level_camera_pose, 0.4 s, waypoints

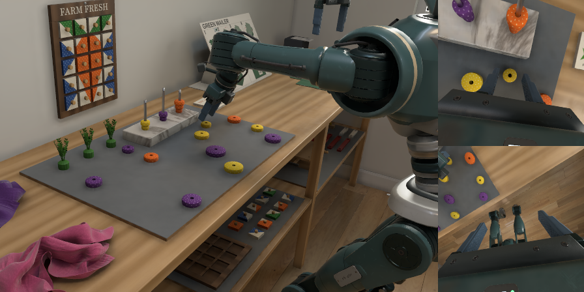R 341 223 1355, 0 100 0, 74 0 67, 110. L -5 513 1346, -37 91 20, 49 0 87, 49. Base. Camera 1366, 3 42 91, 100 -6 0
R585556589500600500574500567110 L499628586463591520549500587049 B500500500

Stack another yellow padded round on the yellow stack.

L499635586463591520549500587049
